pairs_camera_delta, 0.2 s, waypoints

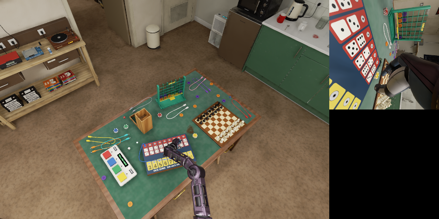R 124 282 1479, 69 35 64, -12 -80 58, 13, tips 13 21 104, 13 57 105, 6 36 62, -8 34 55, -18 33 50. Base. Camera 1472, 0 -59 -81

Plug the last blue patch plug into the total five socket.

position x=+2 y=+0 z=+1 rotation rx=-0.1 ry=-0.1 rz=+0.1 grip=-1 thumb thumb_x=+0 thumb_y=-1 thumb_z=+0 index index_x=+0 index_y=+0 index_z=+0 middle middle_x=+0 middle_y=+0 middle_z=+0 ring ring_x=+0 ring_y=+0 ring_z=-1 little little_x=+0 little_y=+0 little_z=+0 | base forward=-15 left=+50 turn_left=+0.2
